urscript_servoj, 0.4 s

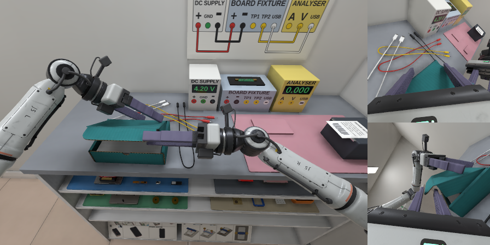R joints 37 36 -50 105 -55 36 -10, 448 62 974, 11 99 0, 48 -5 -87, 33. L joints 58 28 -38 79 -97 82 1, 590 82 923, 18 -68 -71, -59 -65 48, 100. Torso joints 305. Base. Camera 154 -5 1282, 75 -5 -66, -7 -100 0
servoj([0.6450, 0.6312, -0.8721, 1.8320, -0.9580, 0.6200, -0.1720]) # right
rq_move(190) # right
servoj([1.0053, 0.4952, -0.6568, 1.3852, -1.6917, 1.4259, 0.0191]) # left
rq_move(56) # left
set_torso([0.305])
set_base([0.000, 0.000, 0.0000])

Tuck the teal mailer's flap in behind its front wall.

servoj([0.6514, 0.8027, -0.9034, 1.9945, -1.0397, 0.5349, -0.0685]) # right
rq_move(204) # right
set_base([0.000, 0.000, 0.0001])
